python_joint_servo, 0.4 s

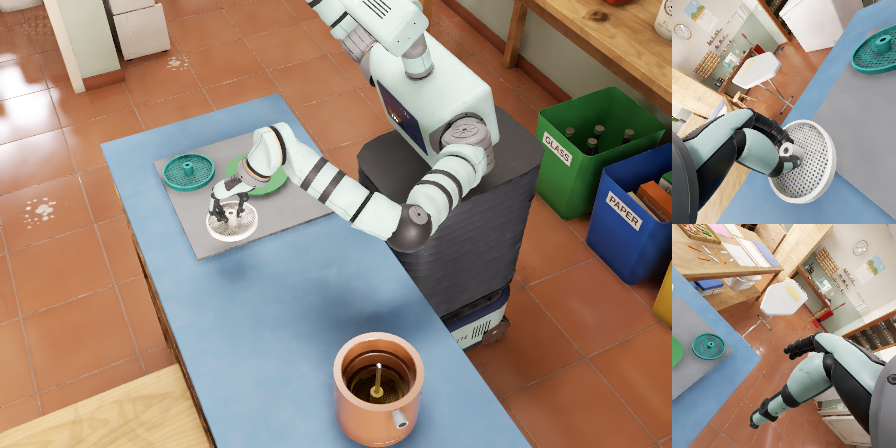R joints 158 71 -75 64 154 -147 87, 502 -278 419, 0 0 -100, 100 0 0, 81, tips 13 -10 103, 18 89 104, 3 90 105. L joints 102 59 -49 91 104 -100 66, 651 147 112, 1 -1 -100, -95 31 -1, 14, tips 13 -27 104, 18 -53 105, 3 -53 105. Torso joints 105. Base. Camera 922 1114 1126, -32 -61 -73, -88 47 -1
right.servo_j([2.758, 1.240, -1.309, 1.116, 2.695, -2.560, 1.525])
right.gripper.move(0.081)
right.move_thumb(0.013, -0.010, 0.103)
right.move_index(0.018, 0.089, 0.104)
right.move_middle(0.003, 0.090, 0.105)
left.servo_j([1.776, 1.033, -0.847, 1.580, 1.815, -1.741, 1.144])
left.gripper.move(0.014)
left.move_thumb(0.013, -0.027, 0.104)
left.move_index(0.018, -0.053, 0.105)
left.move_middle(0.003, -0.053, 0.105)
torso.move(0.105)
base.move(0.000, 0.000, 0.000)

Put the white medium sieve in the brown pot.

left.servo_j([1.750, 1.255, -0.820, 1.630, 1.907, -1.794, 1.189])
left.gripper.move(0.000)
left.move_thumb(0.015, -0.039, 0.101)
left.move_index(0.018, -0.045, 0.103)
left.move_middle(0.004, -0.049, 0.103)
